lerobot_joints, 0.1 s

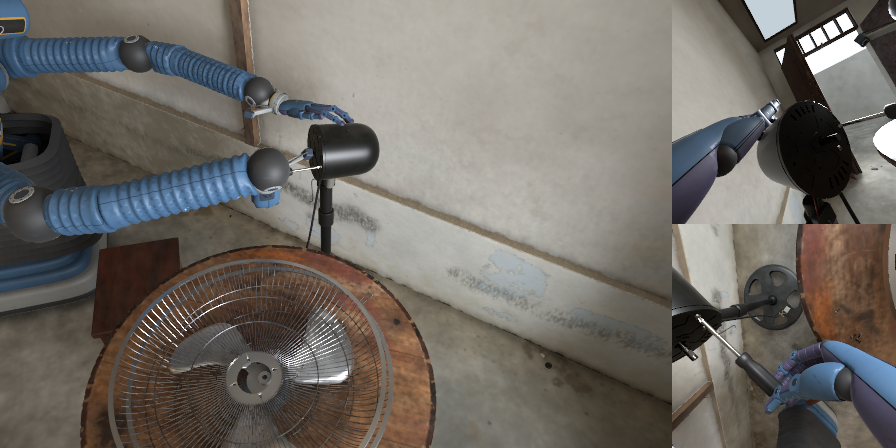R joints 141 57 -102 51 131 -105 90, 880 -586 845, -3 95 -30, 0 -30 -95, 20, tips 12 27 144, 24 62 143, 6 63 144, -11 46 135. L joints 127 -15 -93 36 84 -9 33, 1055 -465 816, 32 -69 -65, -65 34 -68, 14, tips 62 -120 84, 30 -147 125, -13 -152 129, -20 -141 127. Torso joints 12. Camera 765 -1476 1616, 23 65 -73, 96 -29 5
{"right_j1.pos": 141.2, "right_j2.pos": 57.0, "right_j3.pos": -101.7, "right_j4.pos": 51.2, "right_j5.pos": 131.3, "right_j6.pos": -104.5, "right_j7.pos": 90.4, "right_grip.pos": 18, "right_thumb_x.pos": 12.5, "right_thumb_y.pos": 27.1, "right_thumb_z.pos": 144.0, "right_index_x.pos": 24.1, "right_index_y.pos": 62.3, "right_index_z.pos": 143.3, "right_middle_x.pos": 6.2, "right_middle_y.pos": 62.6, "right_middle_z.pos": 143.8, "right_ring_x.pos": -10.7, "right_ring_y.pos": 46.4, "right_ring_z.pos": 135.0, "left_j1.pos": 126.9, "left_j2.pos": -15.1, "left_j3.pos": -92.7, "left_j4.pos": 36.0, "left_j5.pos": 84.4, "left_j6.pos": -9.0, "left_j7.pos": 33.2, "left_grip.pos": 12, "left_thumb_x.pos": 61.5, "left_thumb_y.pos": -120.2, "left_thumb_z.pos": 83.7, "left_index_x.pos": 29.6, "left_index_y.pos": -146.5, "left_index_z.pos": 124.8, "left_middle_x.pos": -13.1, "left_middle_y.pos": -152.4, "left_middle_z.pos": 129.1, "left_ring_x.pos": -20.4, "left_ring_y.pos": -141.3, "left_ring_z.pos": 126.5, "t1.pos": 11.7}

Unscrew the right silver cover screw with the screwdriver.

{"right_j1.pos": 143.2, "right_j2.pos": 56.2, "right_j3.pos": -102.9, "right_j4.pos": 52.0, "right_j5.pos": 126.2, "right_j6.pos": -104.7, "right_j7.pos": 90.3, "right_grip.pos": 5, "right_thumb_x.pos": 16.4, "right_thumb_y.pos": 53.7, "right_thumb_z.pos": 141.1, "right_index_x.pos": 21.0, "right_index_y.pos": 42.0, "right_index_z.pos": 135.1, "right_middle_x.pos": 5.3, "right_middle_y.pos": 50.5, "right_middle_z.pos": 137.9, "right_ring_x.pos": -10.5, "right_ring_y.pos": 45.0, "right_ring_z.pos": 134.3, "left_j1.pos": 126.4, "left_j2.pos": -15.6, "left_j3.pos": -90.5, "left_j4.pos": 35.3, "left_j5.pos": 90.4, "left_j6.pos": -13.2, "left_j7.pos": 25.7, "left_grip.pos": 0, "left_thumb_x.pos": 61.5, "left_thumb_y.pos": -120.8, "left_thumb_z.pos": 83.5, "left_index_x.pos": 30.2, "left_index_y.pos": -129.1, "left_index_z.pos": 135.0, "left_middle_x.pos": -20.3, "left_middle_y.pos": -138.7, "left_middle_z.pos": 135.9, "left_ring_x.pos": -15.5, "left_ring_y.pos": -130.6, "left_ring_z.pos": 132.7, "t1.pos": 10.3}
